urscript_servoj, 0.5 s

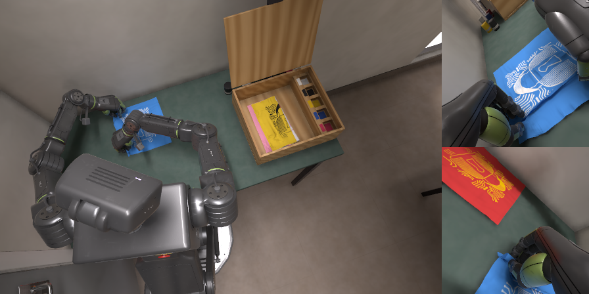R joints 57 -2 -83 66 81 -55 -46, 396 172 14, 1 0 -100, -24 97 0, 0, tips 18 48 120, 22 59 125, 5 38 120, -12 48 122, -28 49 109. L joints 53 32 -53 55 91 -69 -72, 563 211 26, 0 0 -100, -21 98 0, 9, tips 13 -33 123, 22 -53 126, 4 -60 126, -11 -57 122, -29 -63 110. Torso joints 469. Base. Camera -58 -232 1194, 32 -1 -95, -12 -99 -3
servoj([0.9887, -0.0312, -1.4470, 1.1556, 1.4217, -0.9537, -0.8028]) # right
rq_move(255) # right
set_thumb([0.018, 0.048, 0.120]) # right
set_index([0.022, 0.059, 0.125]) # right
set_middle([0.005, 0.038, 0.120]) # right
set_ring([-0.012, 0.048, 0.122]) # right
set_little([-0.028, 0.049, 0.109]) # right
servoj([0.9197, 0.5513, -0.9223, 0.9555, 1.5896, -1.2022, -1.2532]) # left
rq_move(232) # left
set_thumb([0.013, -0.033, 0.123]) # left
set_index([0.022, -0.053, 0.126]) # left
set_middle([0.004, -0.060, 0.126]) # left
set_ring([-0.011, -0.057, 0.122]) # left
set_little([-0.029, -0.063, 0.110]) # left
set_torso([0.469])
set_base([0.000, 0.000, 0.0000])

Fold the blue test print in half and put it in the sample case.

servoj([0.9882, -0.0316, -1.4473, 1.1545, 1.4215, -0.9535, -0.8036]) # right
set_thumb([0.019, 0.068, 0.109]) # right
set_index([0.020, 0.042, 0.118]) # right
rq_move(186) # left
set_thumb([0.014, -0.029, 0.124]) # left
set_index([0.020, -0.066, 0.128]) # left
set_middle([0.004, -0.076, 0.125]) # left
set_ring([-0.012, -0.075, 0.122]) # left
set_little([-0.027, -0.086, 0.109]) # left
set_base([0.000, 0.000, 0.0001])
